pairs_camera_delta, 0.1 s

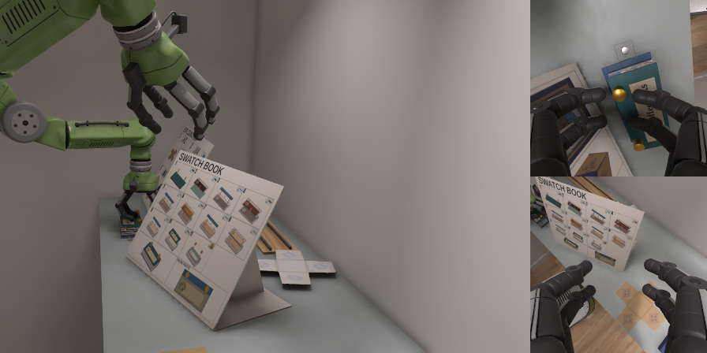R -129 -86 778, 23 67 71, 89 15 -43, 63, tips 18 -40 147, 18 40 147, -18 40 147, -18 -40 147. L -355 127 1434, -5 97 22, -100 -6 2, 28, tips 18 22 130, 18 -22 130, -18 -21 131, -18 21 130. Base. Camera 496, 6 -97 -22

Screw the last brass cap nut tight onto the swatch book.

R: position x=+0 y=+0 z=+0 grip=+1 thumb thumb_x=+0 thumb_y=+0 thumb_z=+0 index index_x=+0 index_y=+1 index_z=+0 middle middle_x=+0 middle_y=+0 middle_z=+0 ring ring_x=+0 ring_y=+1 ring_z=+0 | L: position x=-8 y=-2 z=-1 rotation rx=+1.4 ry=-24.7 rz=-5.6 grip=+1 thumb thumb_x=+0 thumb_y=+0 thumb_z=+0 index index_x=+0 index_y=+0 index_z=+0 middle middle_x=+0 middle_y=+0 middle_z=+0 ring ring_x=+0 ring_y=+0 ring_z=+0 | base forward=+0 left=+0 turn_left=+0.0
